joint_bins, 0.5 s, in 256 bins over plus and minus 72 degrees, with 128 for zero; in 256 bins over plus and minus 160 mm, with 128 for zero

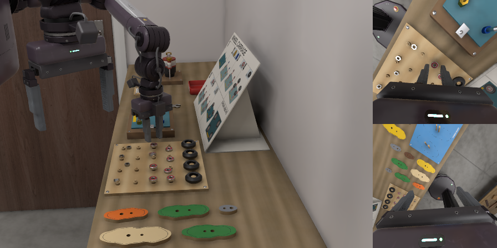R joints 157 54 -139 128 -78 33 -161, 373 -261 312, 0 0 -100, -74 -68 0, 110. L joints 82 52 -106 104 -69 -10 92, 431 236 40, 0 0 -100, 76 65 0, 29. Torso joints 827. Base. Camera 589 -913 571, -5 92 -39, 100 4 -2

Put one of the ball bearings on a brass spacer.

128 128 128 128 128 128 128 255 124 126 127 124 133 126 125 67 128 128 128 128
